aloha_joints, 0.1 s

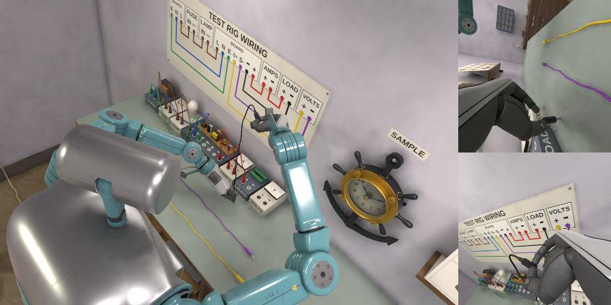R joints 94 19 -54 93 69 -66 96, 550 70 452, -7 87 -49, 99 0 -14, 1, tips 18 35 106, 19 57 108, 7 44 64. L joints 69 45 -84 92 107 -24 -88, 546 97 61, 55 -25 -80, 17 97 -18, 9, tips 15 -30 124, 15 -64 125, 6 -44 74. Torso joints 296. Base. Camera -79 -393 1136, 52 44 -73, 75 -65 13
[1.199, 0.778, -1.471, 1.612, 1.865, -0.427, -1.529, 0.09, 0.015, -0.030, 0.124, 0.015, -0.064, 0.125, 0.006, -0.044, 0.074, 1.644, 0.334, -0.951, 1.627, 1.199, -1.146, 1.674, 0.01, 0.018, 0.035, 0.106, 0.019, 0.057, 0.108, 0.007, 0.044, 0.064, 0.296, 0.000, 0.000, 0.000]

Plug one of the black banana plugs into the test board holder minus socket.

[1.165, 0.735, -1.445, 1.544, 1.885, -0.436, -1.590, 0.13, 0.015, -0.028, 0.124, 0.015, -0.066, 0.125, 0.006, -0.044, 0.074, 1.643, 0.334, -0.951, 1.626, 1.199, -1.145, 1.674, 0.00, 0.017, 0.037, 0.104, 0.020, 0.054, 0.106, 0.007, 0.044, 0.064, 0.296, 0.000, 0.000, 0.000]
